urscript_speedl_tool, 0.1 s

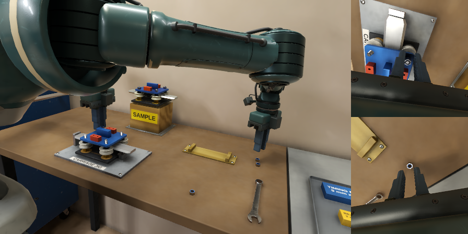R 294 312 673, 0 100 0, 78 0 62, 19. L -239 284 717, 0 100 0, 41 0 91, 18. Base. Camera 365, 2 32 95, 100 -6 0

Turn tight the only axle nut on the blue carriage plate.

speedl(in_tool([0.000, 0.000, 0.000, 0.00, 0.00, 0.00]), a=5) # right
rq_move(210) # right
speedl(in_tool([-0.098, -0.009, 0.007, 0.00, 0.00, 0.00]), a=5) # left
rq_move(213) # left
set_base([0.000, 0.000, 0.00])
